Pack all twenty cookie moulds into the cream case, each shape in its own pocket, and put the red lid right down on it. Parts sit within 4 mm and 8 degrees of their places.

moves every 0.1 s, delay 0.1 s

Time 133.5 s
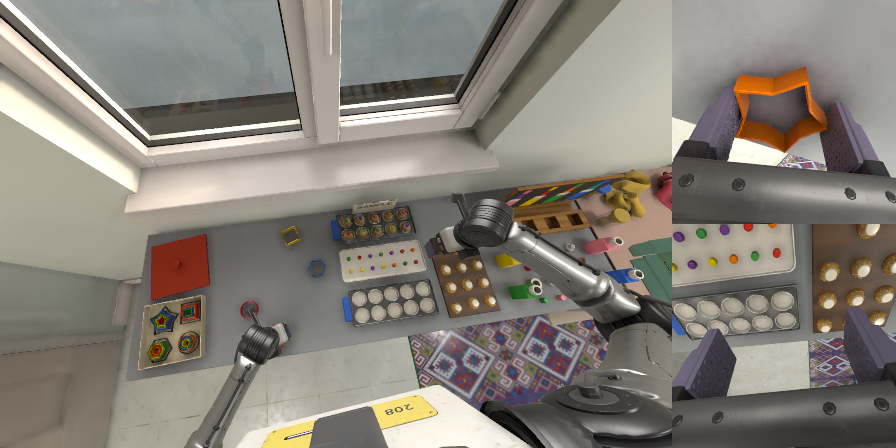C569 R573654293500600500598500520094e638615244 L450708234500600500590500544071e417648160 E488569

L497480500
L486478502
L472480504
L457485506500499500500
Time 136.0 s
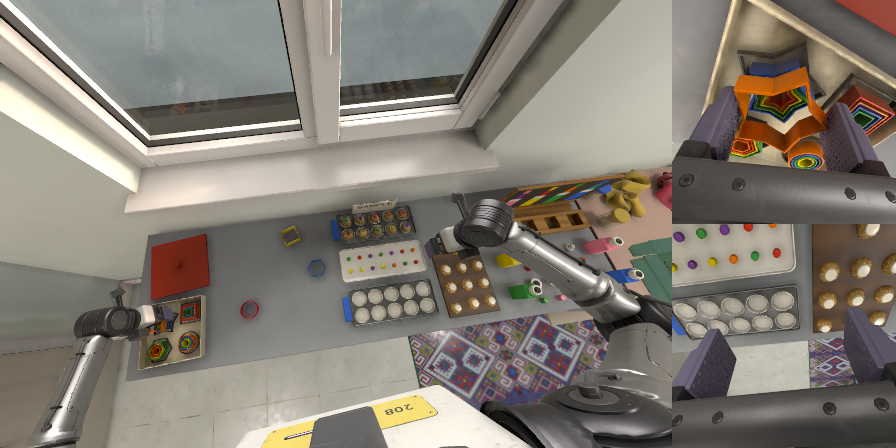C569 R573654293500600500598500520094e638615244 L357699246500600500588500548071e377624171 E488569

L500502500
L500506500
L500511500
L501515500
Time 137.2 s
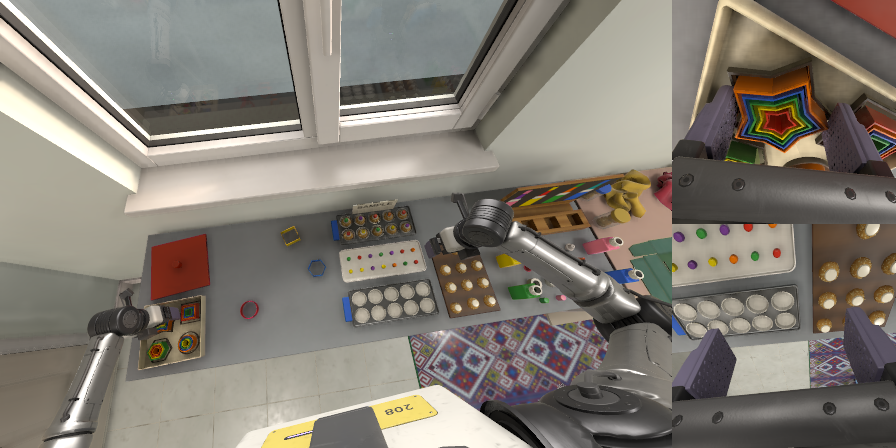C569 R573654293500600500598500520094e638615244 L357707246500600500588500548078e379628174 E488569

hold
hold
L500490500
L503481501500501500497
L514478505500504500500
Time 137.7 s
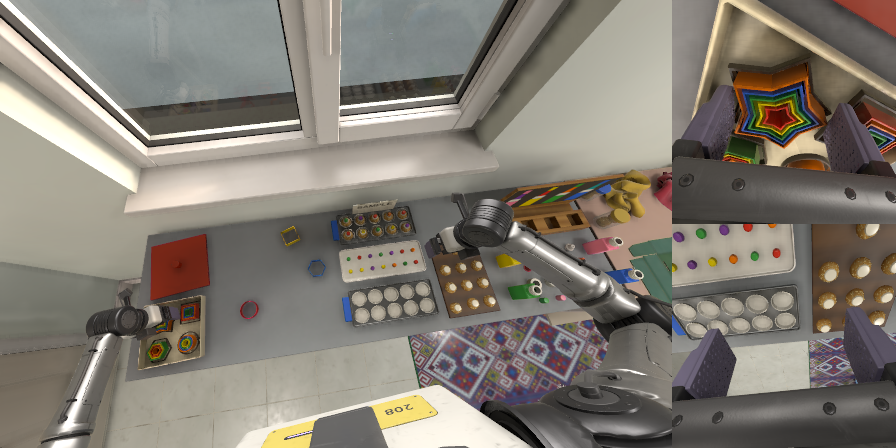C569 R573654293500600500598500520094e638615244 L357704246500600500588500548078e379628173 E488569

L529483510500506500500
L544489516500507500500
L552493519500508499497
L554495520500509499500
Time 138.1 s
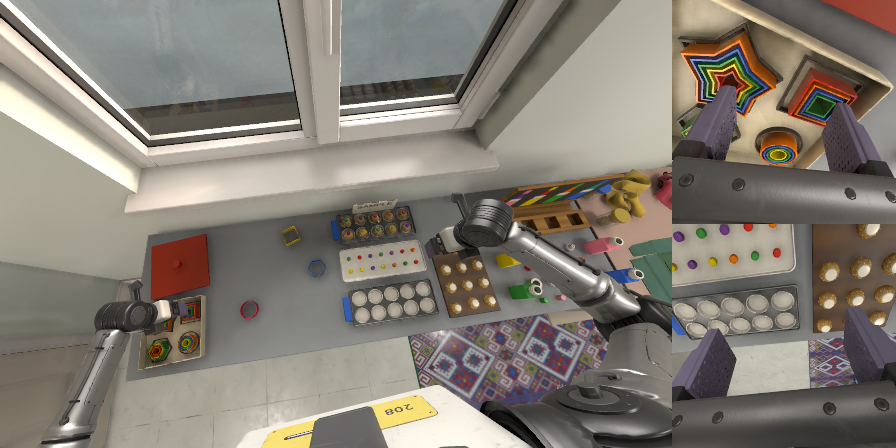C569 R573654293500600500598500520094e638615244 L371698251500600500591500541072e378627172 E488569

L554496520500510500497
L555498520500511500500
L556499521500511500497
L555499520500512500500
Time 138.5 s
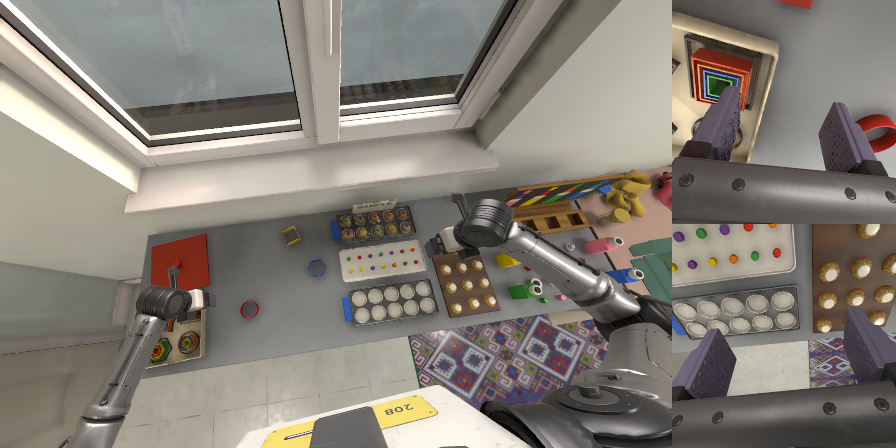C569 R573654293500600500598500520094e638615244 L393696259500600500596500527066e383633178 E488569

L555499520500512500500
L554500520500513499500
L555501520500513499500
L554502520500513500500
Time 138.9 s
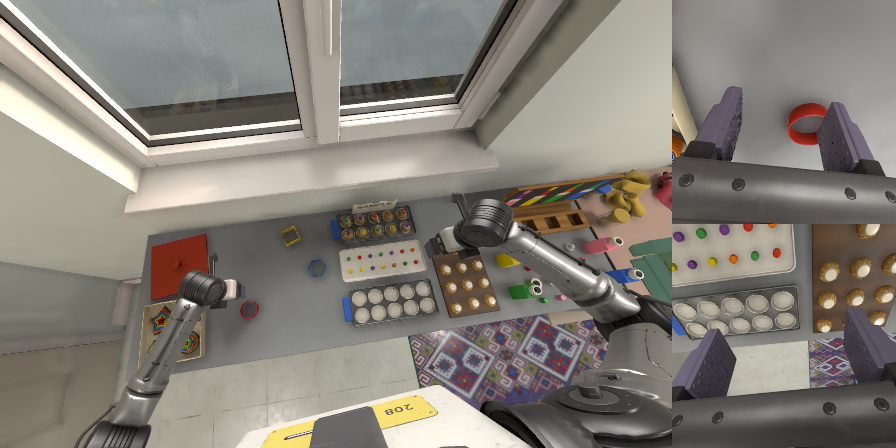C569 R573654293500600500598500520094e638615244 L416696267500600500600500509066e391642188 E488569

L555502520500512500500
L555502520500512500500
L555502520500512500500
L555502520500512500500
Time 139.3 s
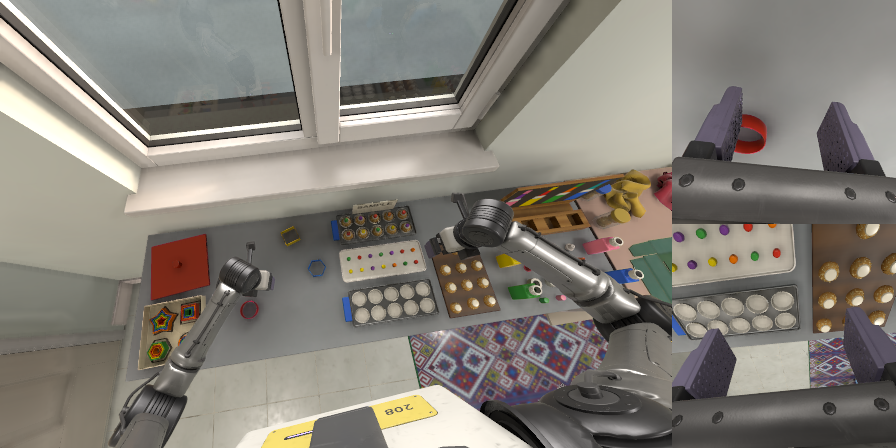C569 R573654293500600500598500520094e638615244 L439697275500600500600500491066e402649200 E488569

L554503519500512499500
L554504519500511499500
L554504519500510500500
L553504520500509500500
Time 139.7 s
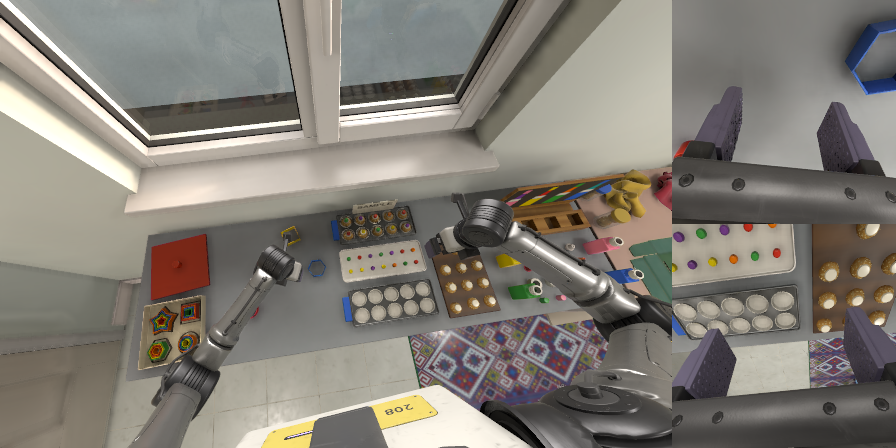C569 R573654293500600500598500520094e638615244 L461698284500600500597500475066e415653213 E488569

L550504519500509500500
L539504514500508500500
L526503508501506500500
L511502504501503500500
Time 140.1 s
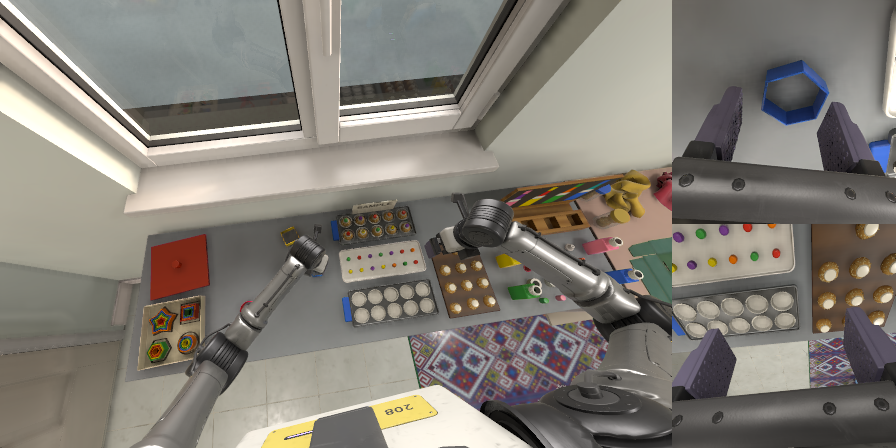C568 R573654293500600500598500520094e638615244 L480700290500600500593500463066e430654225 E488569

L503501501500501499500
hold
hold
L499506500
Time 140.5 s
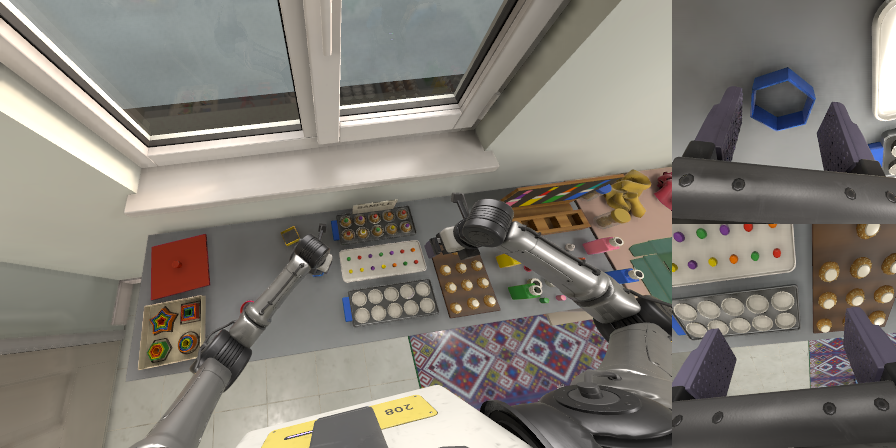C569 R573654293500600500598500520094e638615244 L482701291500600500592500462066e432654226 E488569

L499513499
L500516499
L500515499500500500497
L500510500
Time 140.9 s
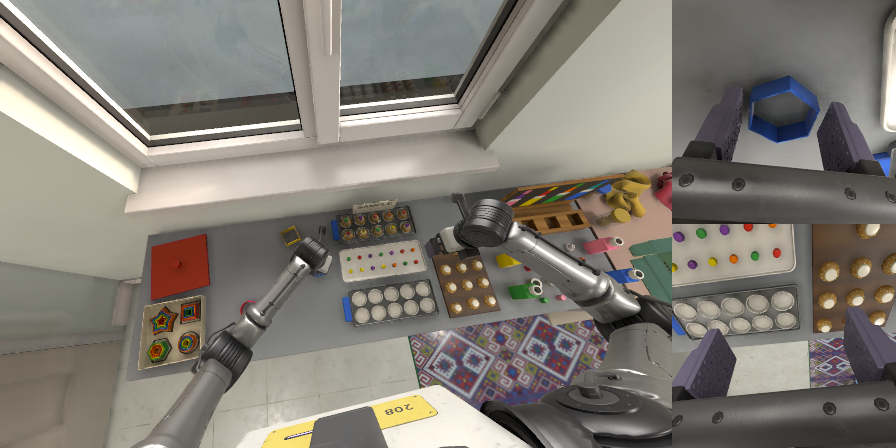C569 R573654293500600500598500520094e638615244 L482705291500600500592500462066e432654226 E488569

L500505500
hold
L500501500500500500497
L500500500
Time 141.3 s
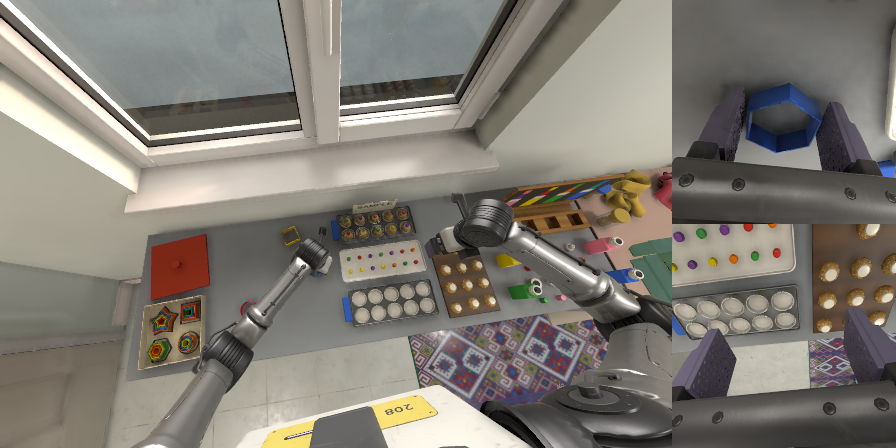C569 R573654293500600500598500520094e638615244 L482707291500600500592500462063e433654226 E488569

L500500500500500500497
hold
L500500500500500500497
hold
